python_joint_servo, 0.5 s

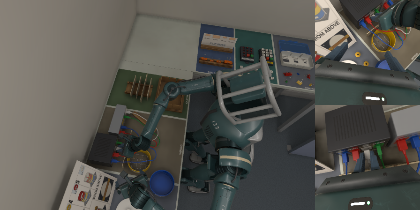R joints 90 -17 -108 58 -121 70 89, 570 149 60, 64 -3 -77, -4 -100 0, 16. L joints 105 79 -99 106 -69 62 -30, 473 314 171, 35 -46 -81, -81 -59 -1, 110. Torso joints 304. Base. Camera 354 508 1221, 4 -50 -87, -99 -15 4
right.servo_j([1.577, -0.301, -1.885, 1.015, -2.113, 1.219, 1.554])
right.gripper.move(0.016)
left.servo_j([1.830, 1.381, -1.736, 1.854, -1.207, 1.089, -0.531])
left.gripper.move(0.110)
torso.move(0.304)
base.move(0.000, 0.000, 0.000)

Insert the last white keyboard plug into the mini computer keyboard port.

right.servo_j([1.562, -0.312, -1.889, 0.953, -2.117, 1.183, 1.511])
right.gripper.move(0.000)
left.servo_j([1.828, 1.377, -1.737, 1.848, -1.205, 1.089, -0.534])
